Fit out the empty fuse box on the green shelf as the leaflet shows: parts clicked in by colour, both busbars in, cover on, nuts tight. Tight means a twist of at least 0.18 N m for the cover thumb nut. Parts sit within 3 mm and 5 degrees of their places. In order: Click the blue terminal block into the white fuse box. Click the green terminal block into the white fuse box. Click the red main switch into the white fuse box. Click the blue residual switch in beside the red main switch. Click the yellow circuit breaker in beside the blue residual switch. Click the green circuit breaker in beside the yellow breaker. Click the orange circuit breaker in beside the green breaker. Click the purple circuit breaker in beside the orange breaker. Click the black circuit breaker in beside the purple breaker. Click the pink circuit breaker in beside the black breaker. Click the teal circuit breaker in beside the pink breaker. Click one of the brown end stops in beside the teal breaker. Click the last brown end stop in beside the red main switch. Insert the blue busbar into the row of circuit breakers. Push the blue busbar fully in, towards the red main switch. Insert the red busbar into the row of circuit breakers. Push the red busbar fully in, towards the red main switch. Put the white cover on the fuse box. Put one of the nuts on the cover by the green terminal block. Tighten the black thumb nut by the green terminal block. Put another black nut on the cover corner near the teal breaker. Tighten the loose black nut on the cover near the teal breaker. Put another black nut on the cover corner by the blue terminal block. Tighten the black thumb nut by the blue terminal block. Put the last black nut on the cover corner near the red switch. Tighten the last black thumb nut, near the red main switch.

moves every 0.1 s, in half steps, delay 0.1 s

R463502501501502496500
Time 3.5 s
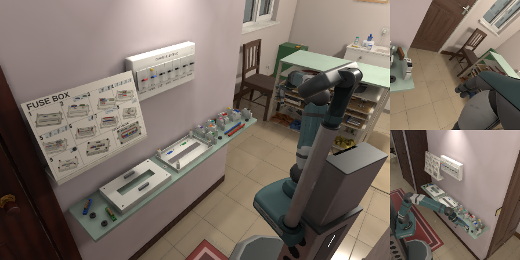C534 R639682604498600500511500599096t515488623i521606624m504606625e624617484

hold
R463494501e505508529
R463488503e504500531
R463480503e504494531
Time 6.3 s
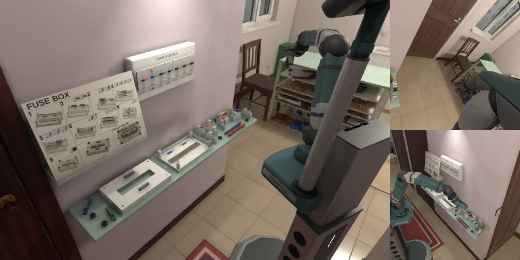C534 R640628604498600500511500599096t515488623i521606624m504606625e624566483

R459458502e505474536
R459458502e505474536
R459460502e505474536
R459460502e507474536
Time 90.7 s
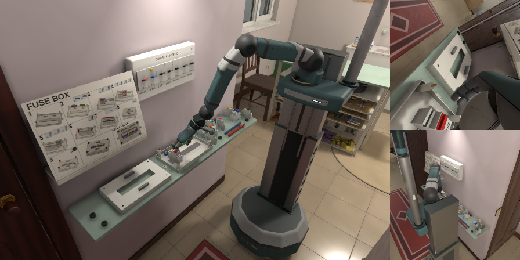C534 R490706516481593531421504438058t515510624i521583626m504583625e560576528

B422500501
B422500501
B423500501
B423500500
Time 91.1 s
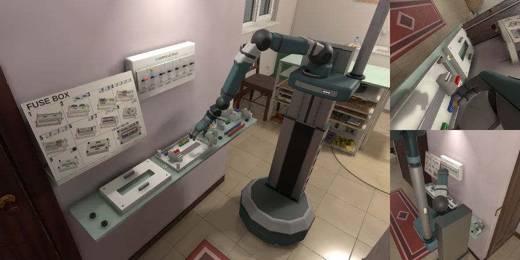C534 R512706541480593531422504438058t515510624i521583626m504583625e582576553

B424500501
B425500501
B426500501
B429500501
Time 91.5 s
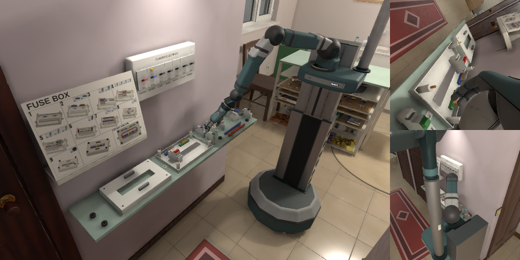C534 R534706565480593531422504438058t515510624i521583626m504583625e603576577

B430500501
B432500501
B434500500
B436500500
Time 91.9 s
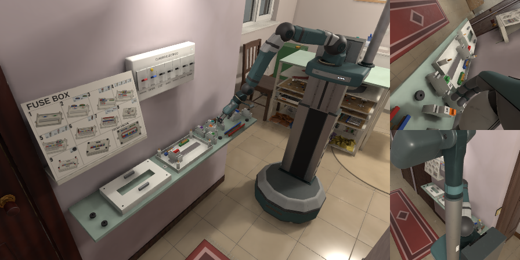C534 R553706587480593531422504438058t515510624i521583626m504583625e623576600

B438500500
B442500501
B445500501
B448500501
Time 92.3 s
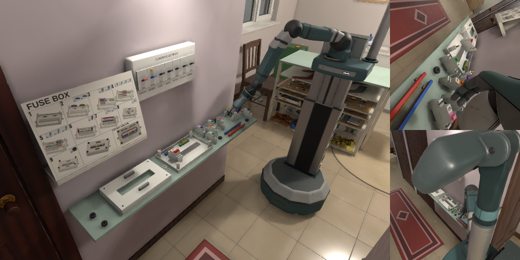C534 R570706607480593531422504438058t515510624i521583626m504583625e640576620

B451500500
B455500500
B458500500
B461500501
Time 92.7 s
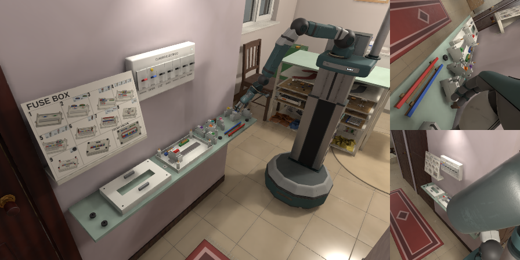C534 R584706623480593531422504438058t515510624i521583626m504583625e654576635

B465500501
B470500501
B474500500
B478500500
